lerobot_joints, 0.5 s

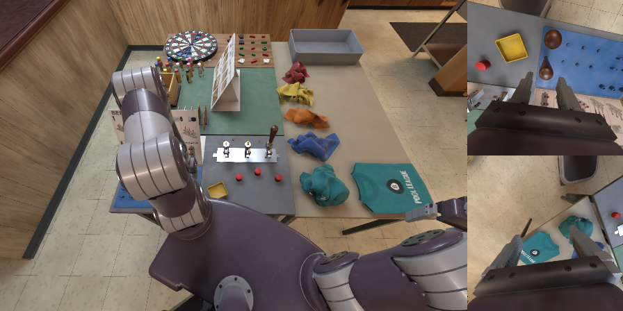R joints 43 25 -6 119 0 41 -43, 323 -433 360, 0 0 -100, 0 100 0, 94. L joints 44 7 65 106 17 1 -38, 225 345 164, 1 0 -100, -40 92 0, 48. Torso joints 918. Base. Head 25 60. Camera 2 27 921, 45 21 -87, 42 -91 0
{"right_j1.pos": 43.0, "right_j2.pos": 25.5, "right_j3.pos": -5.7, "right_j4.pos": 119.3, "right_j5.pos": 0.0, "right_j6.pos": 40.9, "right_j7.pos": -42.9, "right_grip.pos": 100, "left_j1.pos": 44.0, "left_j2.pos": 7.3, "left_j3.pos": 65.3, "left_j4.pos": 105.6, "left_j5.pos": 17.1, "left_j6.pos": 1.2, "left_j7.pos": -37.5, "left_grip.pos": 51, "t1.pos": 917.8, "forward.pos": 0.0, "left.pos": 0.0, "turn_left.pos": 0.0, "pan.pos": 24.9, "tilt.pos": 60.1}

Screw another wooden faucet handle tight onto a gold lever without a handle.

{"right_j1.pos": 42.9, "right_j2.pos": 25.5, "right_j3.pos": -5.7, "right_j4.pos": 119.3, "right_j5.pos": 0.0, "right_j6.pos": 40.9, "right_j7.pos": -42.9, "right_grip.pos": 100, "left_j1.pos": 44.1, "left_j2.pos": 10.8, "left_j3.pos": 79.1, "left_j4.pos": 90.2, "left_j5.pos": 18.5, "left_j6.pos": -0.5, "left_j7.pos": -38.6, "left_grip.pos": 48, "t1.pos": 917.8, "forward.pos": -0.1, "left.pos": -0.1, "turn_left.pos": 0.0, "pan.pos": 24.9, "tilt.pos": 60.1}
